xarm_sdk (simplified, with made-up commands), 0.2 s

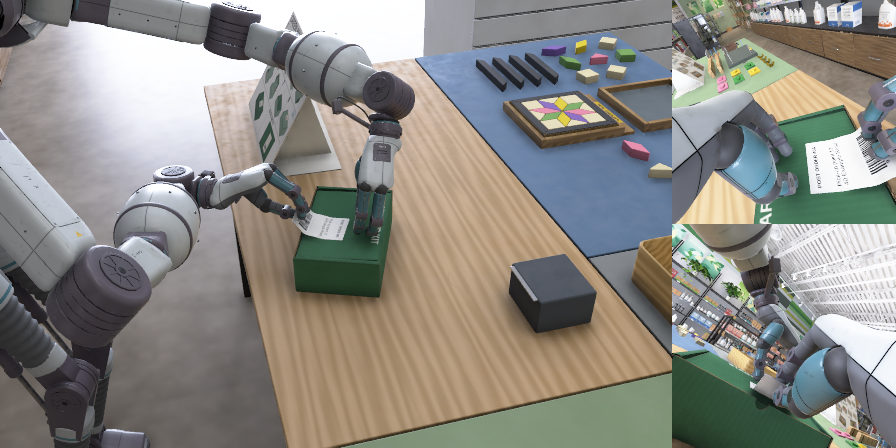R 617 -58 115, 79 -17 -60, 58 -12 80, 0, tips 22 48 153, 30 64 155, 6 66 153. L 744 -85 105, -22 -8 -97, -6 100 -7, 25, tips 21 -35 153, 30 -81 154, 6 -81 154. Base. Camera 713 -1281 941, -1 82 -58, 100 -1 -4
right.set_servo_cartesian([617.2, -57.9, 115.0, 126.5, 0.2, 78.1])
right.set_gripper_position(0)
right.move_thumb(21.9, 47.9, 152.8)
right.move_index(30.1, 63.7, 154.8)
right.move_middle(5.6, 65.5, 153.4)
left.set_servo_cartesian([743.5, -84.9, 105.1, -175.7, -12.7, -177.5])
left.set_gripper_position(180)
left.move_thumb(21.2, -35.3, 153.3)
left.move_index(30.0, -80.7, 154.4)
left.move_middle(5.7, -81.0, 154.1)
base.move(0.0, 0.0, 0.0)

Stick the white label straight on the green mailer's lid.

right.set_servo_cartesian([620.3, -58.2, 115.9, 126.6, 0.1, 78.1])
right.move_thumb(22.7, 57.7, 149.8)
right.move_index(29.6, 55.1, 151.8)
right.move_middle(5.7, 64.8, 153.0)
left.set_servo_cartesian([743.2, -84.8, 95.5, -175.9, -13.2, -177.6])
left.set_gripper_position(238)
left.move_thumb(20.5, -31.1, 154.3)
left.move_index(30.0, -81.1, 154.5)
left.move_middle(5.7, -89.9, 157.4)
